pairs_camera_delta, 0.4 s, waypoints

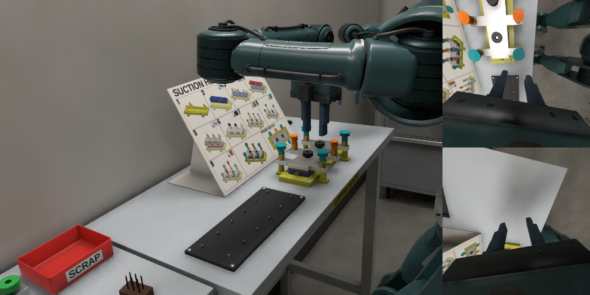R 409 -151 1298, 8 94 34, 98 0 -21, 41. L 224 -46 962, 7 93 36, 64 23 -73, 37. Base. Camera 468, -8 -93 -35

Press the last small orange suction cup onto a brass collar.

R: position x=+0 y=+0 z=+0 rotation rx=+0.0 ry=-0.7 rz=-0.3 | L: position x=-36 y=-9 z=-49 rotation rx=-0.5 ry=+0.2 rz=-0.3 | base forward=+0 left=+1 turn_left=+0.0
